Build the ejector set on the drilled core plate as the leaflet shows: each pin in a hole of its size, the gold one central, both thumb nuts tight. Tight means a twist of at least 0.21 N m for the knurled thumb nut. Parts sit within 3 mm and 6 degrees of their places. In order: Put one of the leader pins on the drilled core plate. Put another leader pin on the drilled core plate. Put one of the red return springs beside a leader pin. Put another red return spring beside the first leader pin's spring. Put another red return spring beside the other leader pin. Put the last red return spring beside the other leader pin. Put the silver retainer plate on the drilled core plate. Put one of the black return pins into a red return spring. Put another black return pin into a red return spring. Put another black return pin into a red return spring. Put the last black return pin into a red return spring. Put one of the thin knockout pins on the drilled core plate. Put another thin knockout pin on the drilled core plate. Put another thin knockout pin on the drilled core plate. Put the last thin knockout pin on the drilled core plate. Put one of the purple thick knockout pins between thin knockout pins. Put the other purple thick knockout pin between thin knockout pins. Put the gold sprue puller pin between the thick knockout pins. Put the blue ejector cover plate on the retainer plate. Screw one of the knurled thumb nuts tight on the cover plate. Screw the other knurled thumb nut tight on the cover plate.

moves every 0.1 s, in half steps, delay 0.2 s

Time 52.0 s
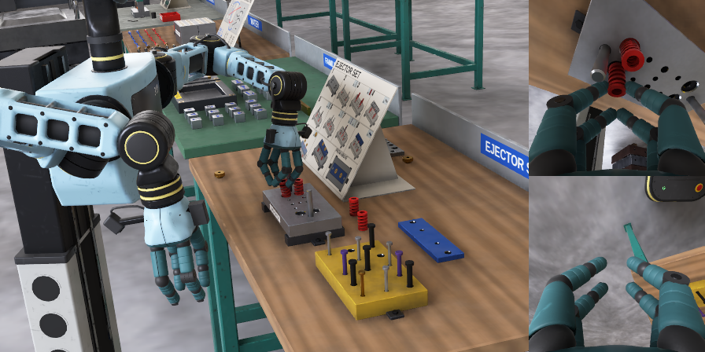C519 R465624490514599499511500599022t519481631i519519631m481519631r481480631e383554500 L497651664482597482570500429015t519516630i519484631m481493627r481507627e456588730

L505504507491500509500
hold
L500502502
hold
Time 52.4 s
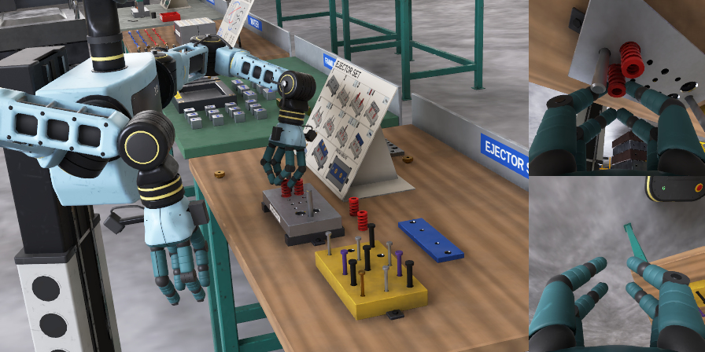C519 R465624490514599499511500599022t519481631i519519631m481519631r481480631e383554500 L498652665475593475570500429015t519516630i519484631m481493627r481507627e456588730

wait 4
L496500502
hold
hold
L498498500
